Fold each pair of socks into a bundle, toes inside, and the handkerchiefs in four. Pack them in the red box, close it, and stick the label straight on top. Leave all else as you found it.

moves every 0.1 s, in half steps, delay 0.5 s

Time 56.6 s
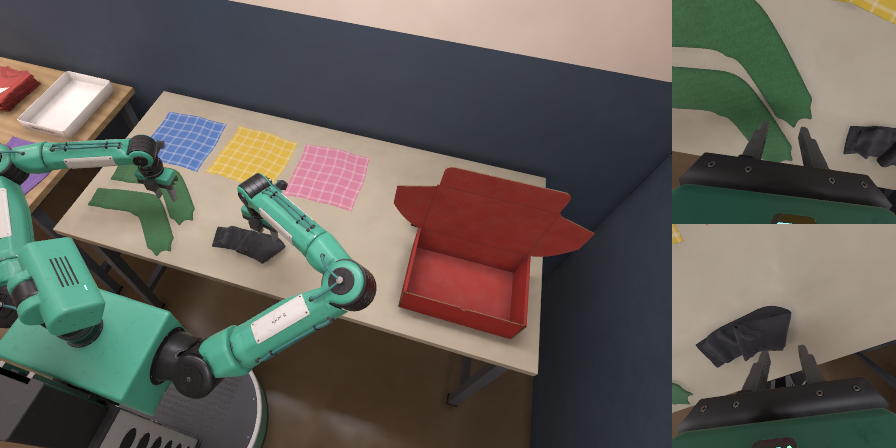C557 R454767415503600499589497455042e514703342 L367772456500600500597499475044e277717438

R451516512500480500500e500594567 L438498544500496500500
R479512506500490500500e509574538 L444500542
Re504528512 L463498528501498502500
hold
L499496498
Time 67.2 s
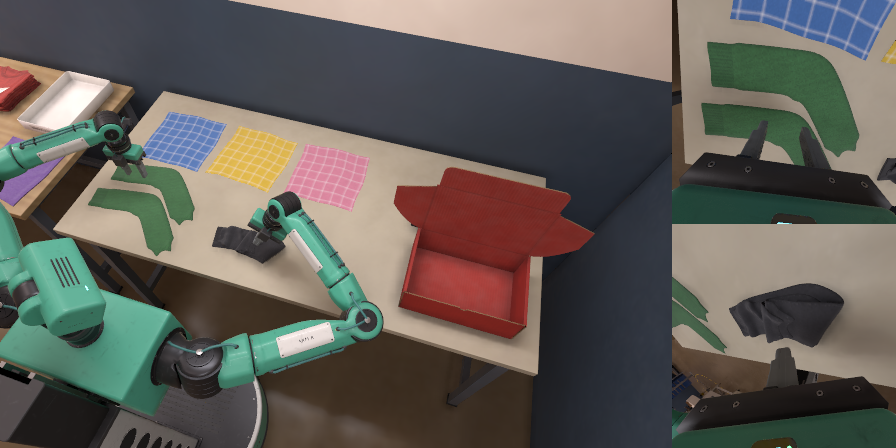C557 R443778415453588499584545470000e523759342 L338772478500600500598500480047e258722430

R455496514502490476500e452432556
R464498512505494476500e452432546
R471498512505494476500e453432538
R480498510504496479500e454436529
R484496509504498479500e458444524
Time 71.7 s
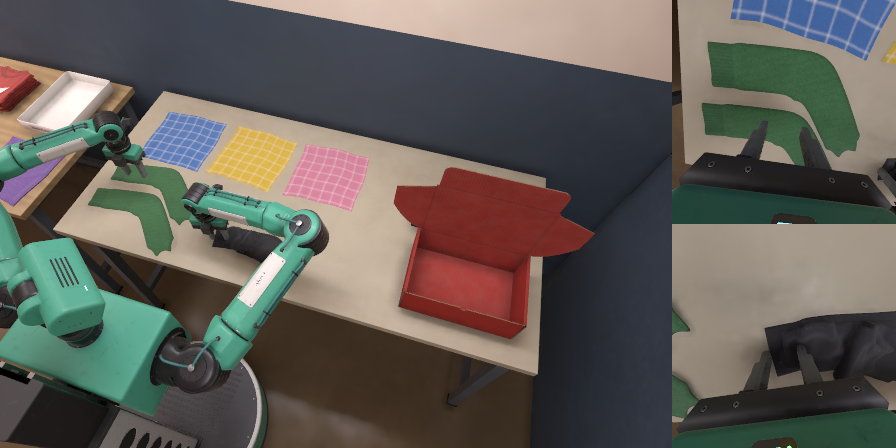C557 R411796430508600500599492490038e488723388 L338772478500600500598500480047e258722430

R506504498500500500495
R506506498
R506506498500500500495
R508504497
R508506497500500503496
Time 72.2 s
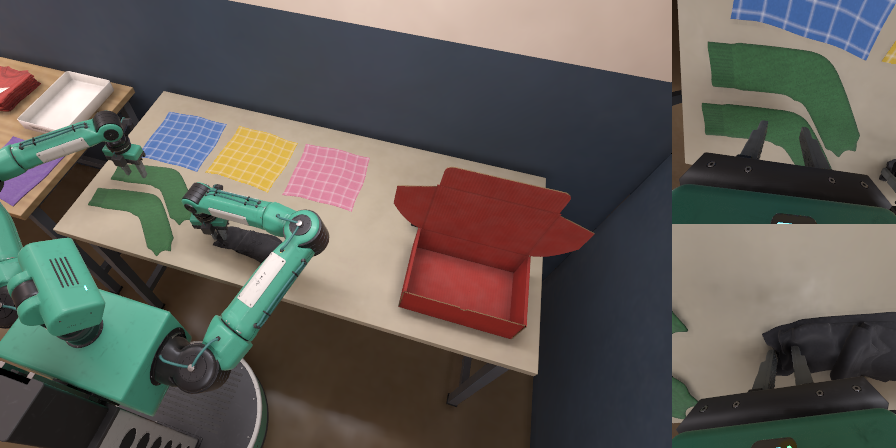C557 R412796430508600500599492490022e488723387 L338772478500600500598500480047e258722430

hold
R505506496500500500495
R508506497
hold
hold
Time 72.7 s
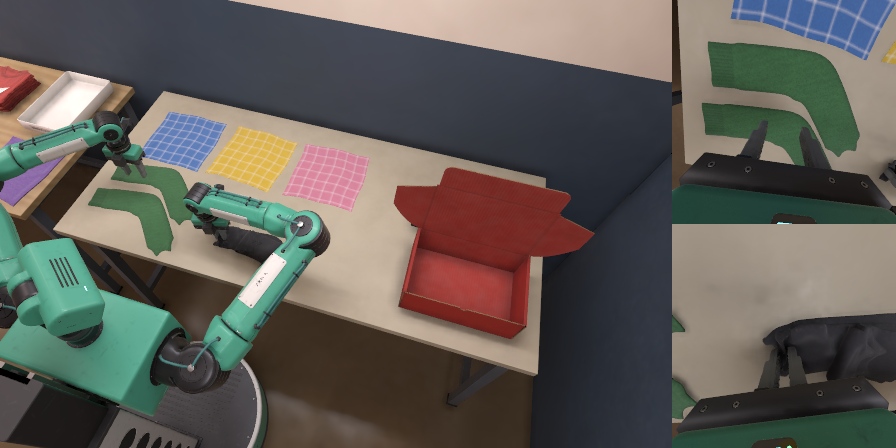C557 R413796430508600500599492490012e489723387 L338772478500600500598500480047e258722430

hold
hold
hold
hold
R511494494501502504500
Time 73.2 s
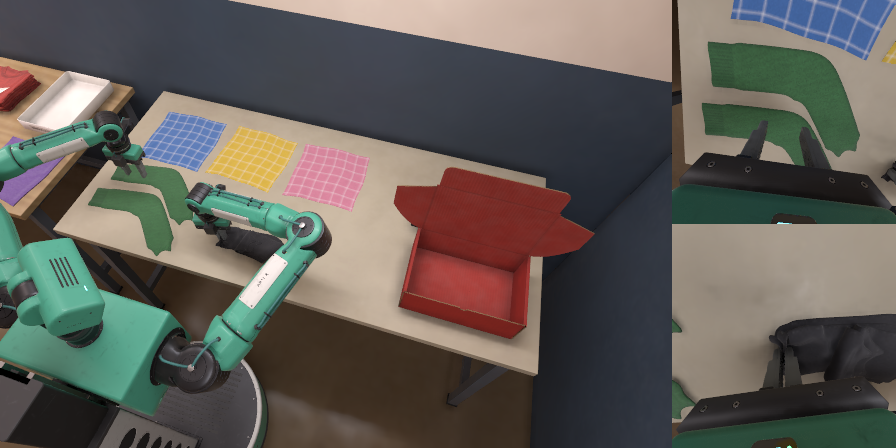C557 R414796429508600500599492491004e490723386 L338772478500600500598500480047e258722430

R517482492502504509500
R523472490503506510500e530488470
R524466489504506509500e533490468
R527460490503506510500e537492462
R532460489502506513500e542500456
R536458488505508516500e546502448
R539458486505508516500
R541456484505510516500
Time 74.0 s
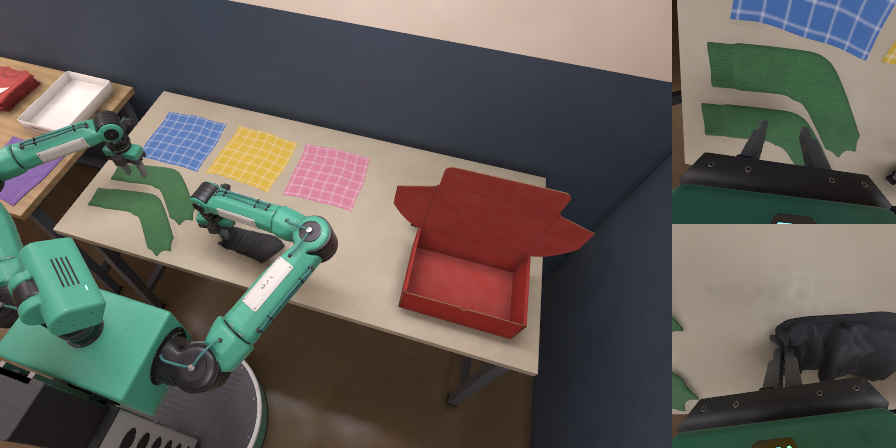C557 R417793428503600500599497488004e494722382 L338772478500600500598500480047e258722430

R542460483506510518500
R544466485504510519500
R545476484504510519500
R544492482504510519500
R545508484506510521500
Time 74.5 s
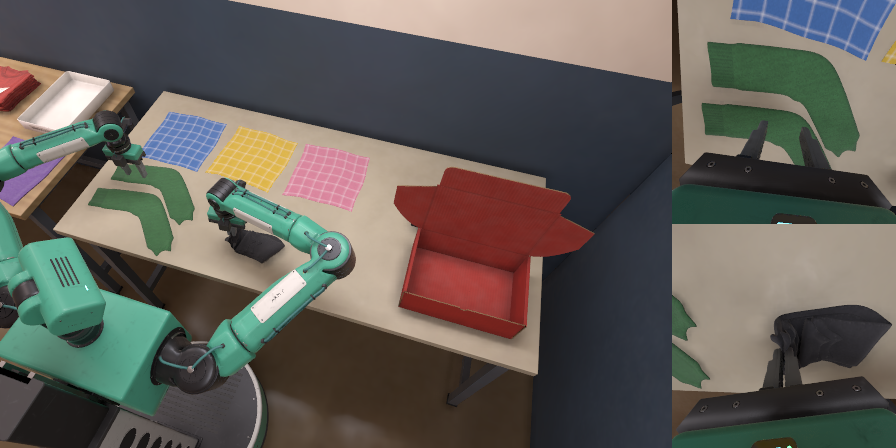C557 R425782426490599505598511482004e506721369 L338772478500600500598500480047e258722430

R544520485506510521500
R541526484506510518500e528534437
R539528486505508516500e523530440
R536526485505508516500e518530444
R535528486505508516500
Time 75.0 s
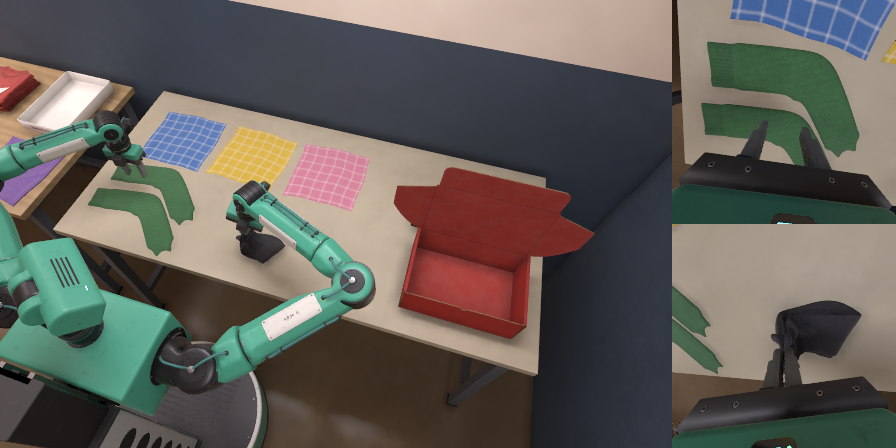C557 R437775422474596511592528474004e518726351 L338772478500600500598500480047e258722430

R535530486505510516500
R538534487505510516500
R536534488505508516500
R521520492
hold
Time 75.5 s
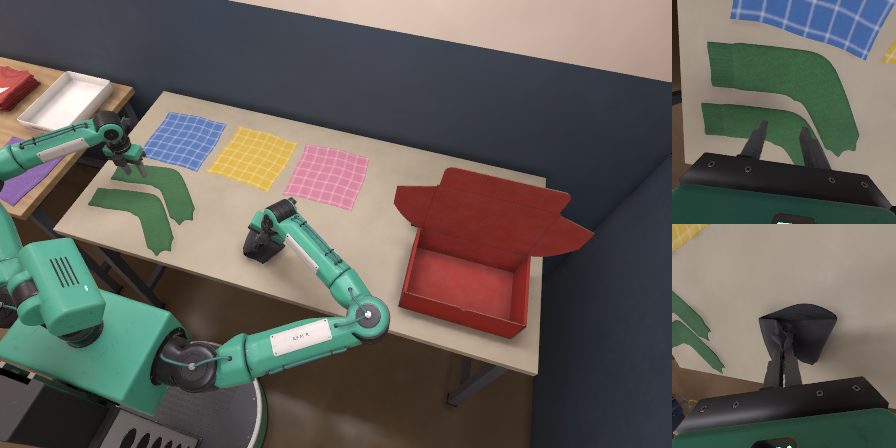C557 R448782418459589518583545468004e526735333 L338772478500600500598500480047e258722430

R499498498
hold
hold
hold
R497500500
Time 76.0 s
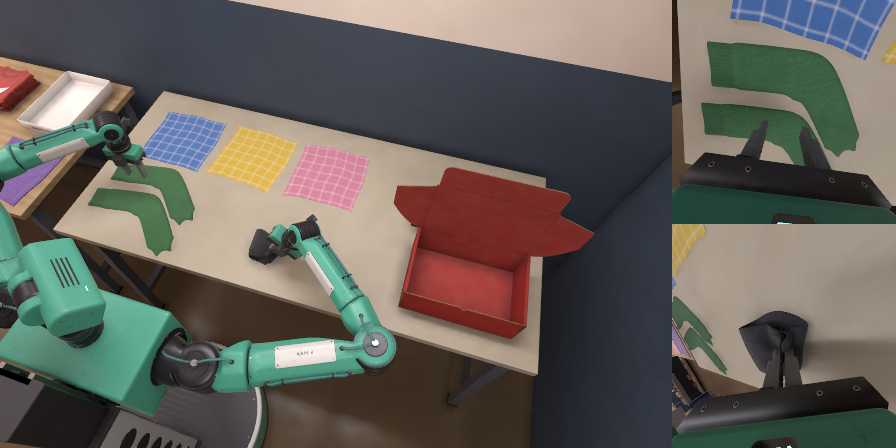C557 R457790415448582525574557465004e529743319 L338771478500600500598500480047e258722430

hold
hold
hold
R504500489
R510502483500500500510
R508500487501500502504
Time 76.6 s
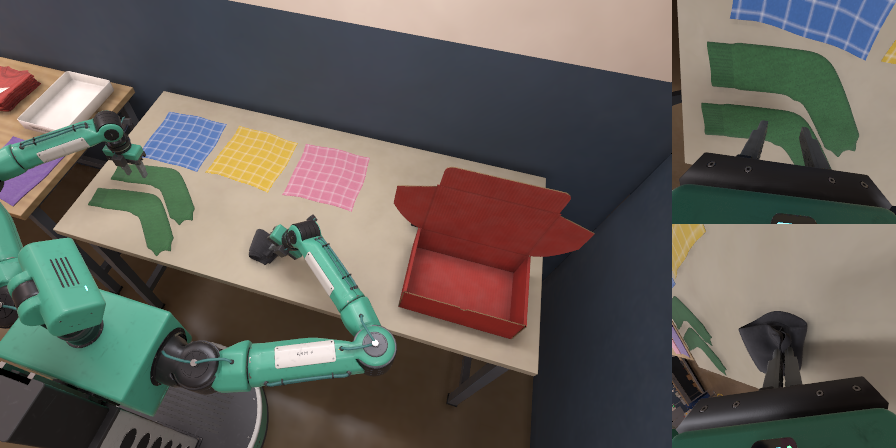C557 R457790415449582525574557465004e529742319 L338772478500600500598500480047e258722430

R504498495501500502506
hold
hold
R499496498
hold
hold
